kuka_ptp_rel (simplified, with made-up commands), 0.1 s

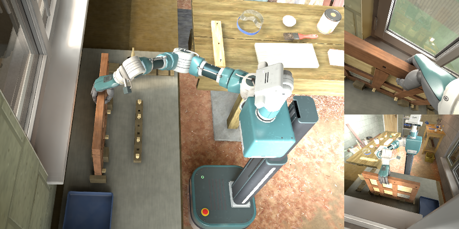R joints 76 34 -48 86 51 -82 43, 699 -124 293, 14 19 -97, 99 -3 14, 13, tips 15 33 124, 21 64 126, 4 58 126, -13 59 122, -29 83 109. Torso joints 679. Base. Camera 559 686 1615, -10 -49 -86, -99 3 10

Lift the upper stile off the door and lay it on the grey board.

GRIP(0.0)
SET_little({little_x 1.8, little_y -3.3, little_z 0.7})
